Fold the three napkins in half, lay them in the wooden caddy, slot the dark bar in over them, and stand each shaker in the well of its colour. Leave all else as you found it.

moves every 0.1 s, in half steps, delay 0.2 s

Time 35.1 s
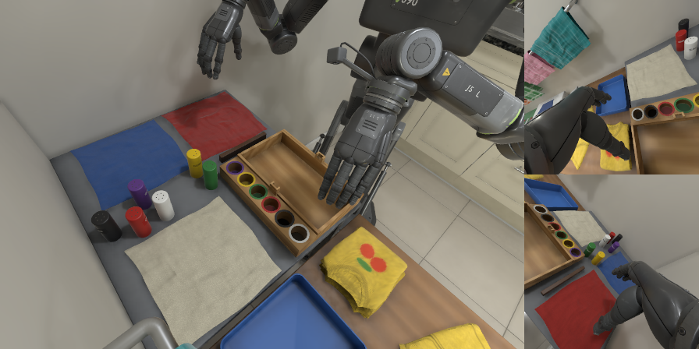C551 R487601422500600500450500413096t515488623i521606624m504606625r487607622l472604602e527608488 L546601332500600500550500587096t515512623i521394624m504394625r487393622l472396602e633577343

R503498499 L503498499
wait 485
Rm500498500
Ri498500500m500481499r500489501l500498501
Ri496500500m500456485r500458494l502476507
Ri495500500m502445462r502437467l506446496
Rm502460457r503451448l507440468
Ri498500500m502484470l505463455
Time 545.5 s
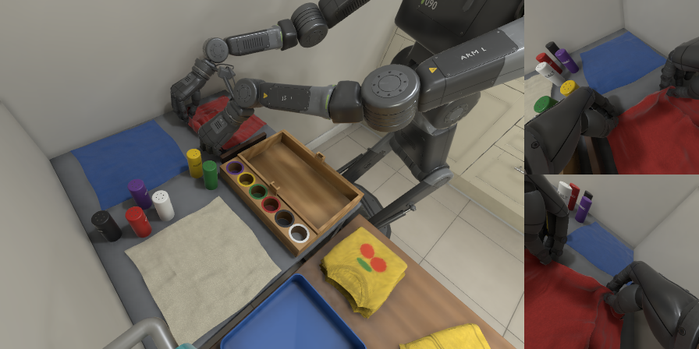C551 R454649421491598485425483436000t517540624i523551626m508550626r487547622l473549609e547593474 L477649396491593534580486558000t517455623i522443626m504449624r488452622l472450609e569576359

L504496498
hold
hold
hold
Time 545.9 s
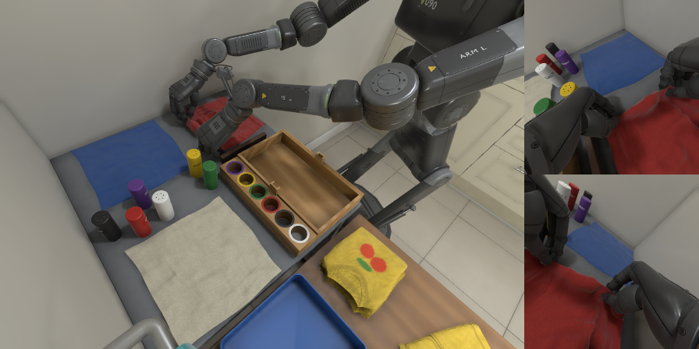C551 R453649421490598484425483436000t517540624i523551626m508550626r487547622l473549609e546592473 L476649395491594534580486558000t517455623i522443626m504449624r488452622l472450609e569576360

hold
hold
hold
hold
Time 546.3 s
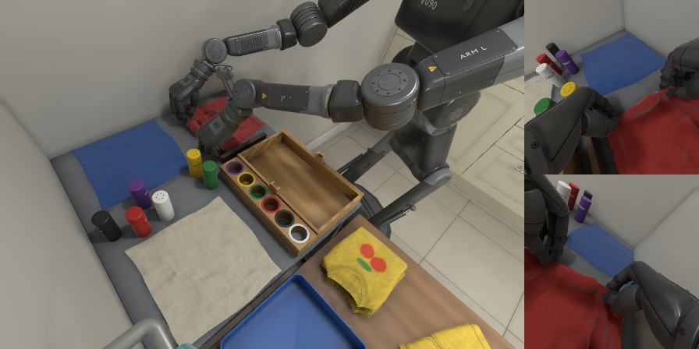C551 R453649421490598484425483436000t517540624i523551626m508550626r487547622l473549609e546592473 L476649395491594534580486559000t517455623i522443626m504449624r488452622l472450609e569576359

hold
hold
hold
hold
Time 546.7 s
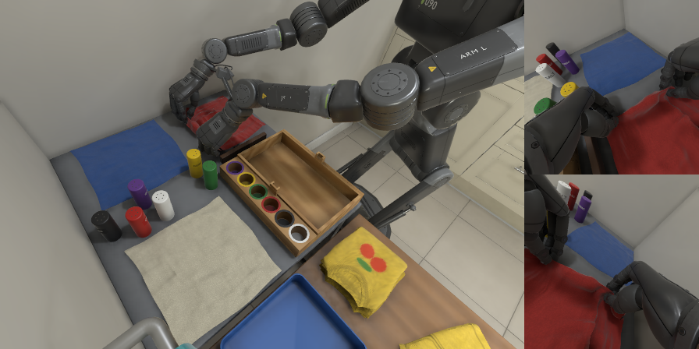C551 R453649421490598484425483436000t517540624i523551626m508550626r487547622l473549609e546592473 L476649395491594534580486559000t517455623i522443626m504449624r488452622l472450609e569576359

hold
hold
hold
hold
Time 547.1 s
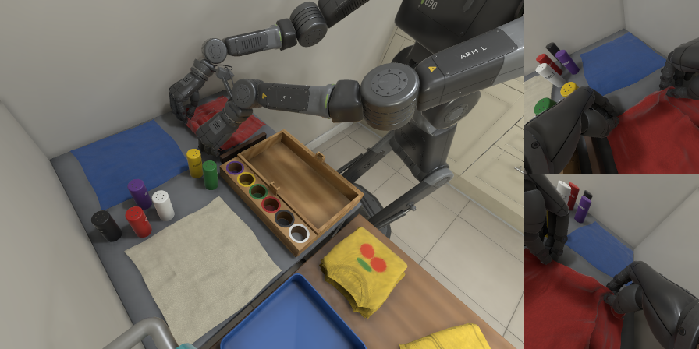C551 R453649421490598484425483436000t517540624i523551626m508550626r487547622l473549609e546592473 L476649395491594534580486559000t517455623i522443626m504449624r488452622l472450609e569576359

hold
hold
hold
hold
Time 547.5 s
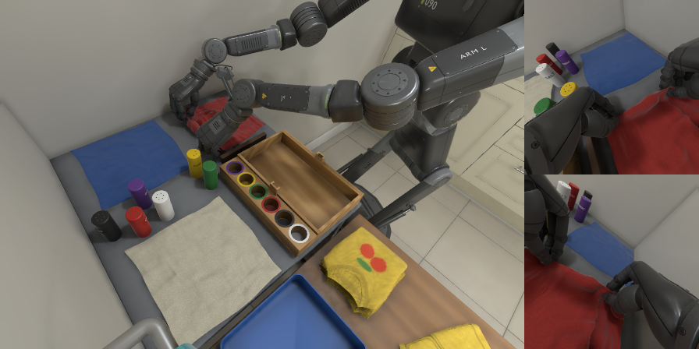C551 R453649421490598484425483436000t517540624i523551626m508550626r487547622l473549609e546592473 L476649395491594534580486559000t517455623i522443626m504449624r488452622l472450609e569576359

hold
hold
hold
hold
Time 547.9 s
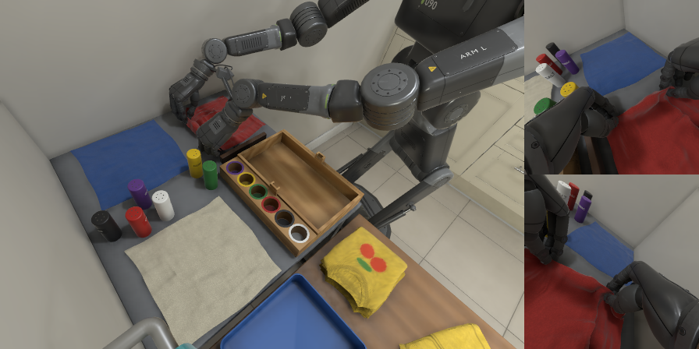C551 R453649421490598484425483436000t517540624i523551626m508550626r487547622l473549609e546592473 L476649395491594534580486559000t517455623i522443626m504449624r488452622l472450609e569576359

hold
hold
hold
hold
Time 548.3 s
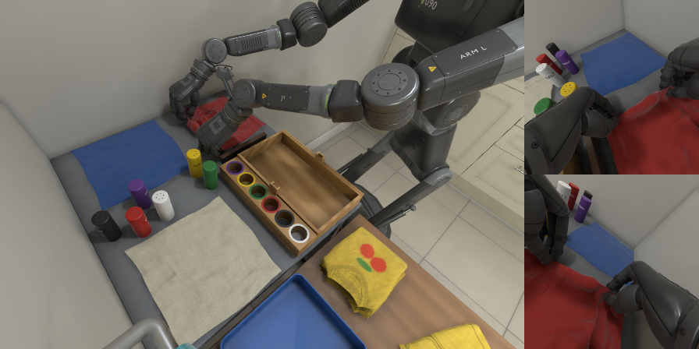C551 R453649421490598484425483436000t517540624i523551626m508550626r487547622l473549609e546592473 L476649395491594534580486559000t517455623i522443626m504449624r488452622l472450609e569576359

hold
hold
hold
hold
